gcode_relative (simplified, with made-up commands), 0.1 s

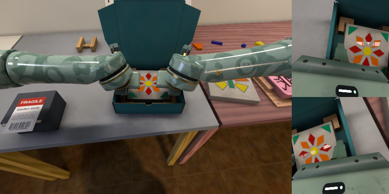R 563 -92 35, 58 -3 -82, -8 -100 -2, 0. L 565 73 37, 58 -1 -82, -5 -100 -3, 0. Base. Head 0 52. Camera 214 0 409, 61 0 -79, 0 -100 0

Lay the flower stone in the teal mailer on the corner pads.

T1 G91 G1 X0.0 Y0.0 Z0.0 A0.0 B0.0 C0.0 S0.4
T2 G91 G1 X0.1 Y-0.8 Z-1.0 A0.0 B0.0 C0.0 S0.5
